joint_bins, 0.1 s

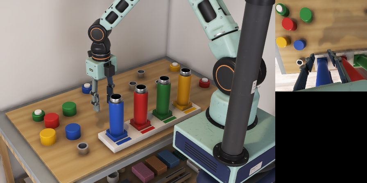R joints 1 38 27 108 -25 40 31, 473 162 134, 0 0 -100, 16 -99 0, 56. Torso joints 423. Base. Camera -491 762 864, 67 -53 -52, -61 -79 1

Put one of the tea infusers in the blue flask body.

114 132 125 128 127 125 141 103 128 128 128 128
